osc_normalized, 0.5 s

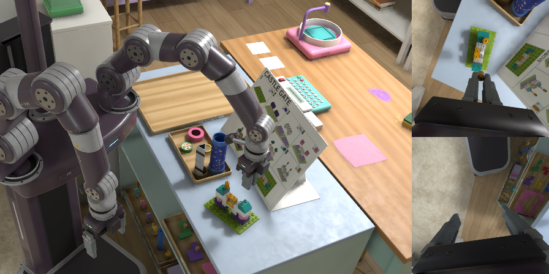R 324 -134 148, 0 0 -100, 0 100 0, 94. L 506 280 169, -1 0 -100, 10 99 0, 15. Base. Camera 985 -687 1325, -41 61 -68, 79 61 7

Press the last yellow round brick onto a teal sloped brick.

[0.000, 0.000, 0.000, 0.000, 0.000, 0.000, -1.00, 0.042, -0.017, -0.283, 0.000, 0.004, -0.013, 1.00, 0.000, 0.000, 0.000]
